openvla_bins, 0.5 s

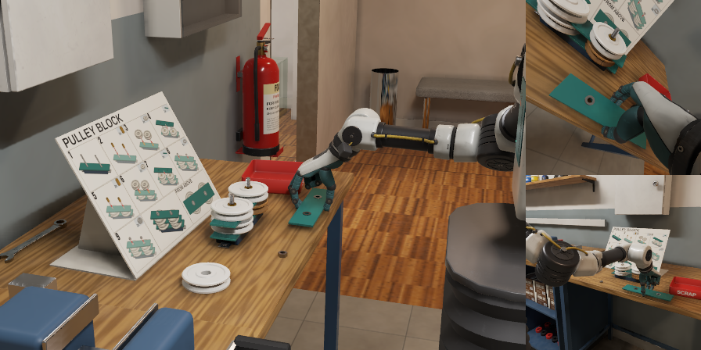R 117 68 1699, 0 94 35, -96 -11 28, 50, tips 15 15 124, 23 80 125, 6 80 125, -10 43 56, -22 42 51. Base. Camera 1485, 0 -95 -33

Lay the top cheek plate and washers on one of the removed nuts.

128 128 128 128 128 128 191 127 96 133 129 150 130 128 150 130 128 127 131 128 128 128 128 128 128
